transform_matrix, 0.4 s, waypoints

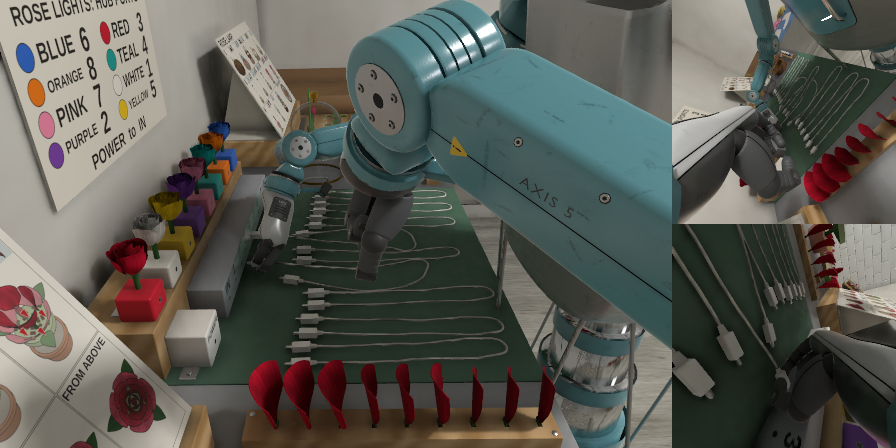R 554 -149 17, 46 -4 -89, -5 100 -7, 2, tips 18 34 107, 18 58 109, 7 45 63. L 378 220 259, 25 0 -97, 0 100 0, 8, tips 17 -30 106, 18 -63 108, 6 -44 74. Base. Camera 388 608 512, 3 -88 -48, -100 -1 -3
right matrix: -0.885 -0.054 0.463 0.554 -0.080 0.996 -0.037 -0.149 -0.459 -0.070 -0.886 0.017; gripper: 0.002; thumb: 0.018 0.034 0.107; index: 0.018 0.058 0.109; middle: 0.007 0.045 0.063
left matrix: -0.969 -0.004 0.247 0.378 -0.004 1.000 0.000 0.220 -0.247 -0.001 -0.969 0.259; gripper: 0.008; thumb: 0.017 -0.030 0.106; index: 0.018 -0.063 0.108; middle: 0.006 -0.044 0.074
base: 0.000 0.000 0.000

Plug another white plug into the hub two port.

right matrix: -0.884 -0.054 0.465 0.573 -0.080 0.996 -0.036 -0.147 -0.461 -0.069 -0.885 0.017; gripper: 0.000; thumb: 0.020 0.055 0.094; index: 0.023 0.038 0.095; middle: 0.007 0.046 0.063
left matrix: -0.969 -0.004 0.248 0.378 -0.004 1.000 0.000 0.220 -0.247 -0.001 -0.969 0.259; gripper: 0.009; thumb: 0.018 -0.029 0.107; index: 0.017 -0.063 0.108; middle: 0.006 -0.043 0.074
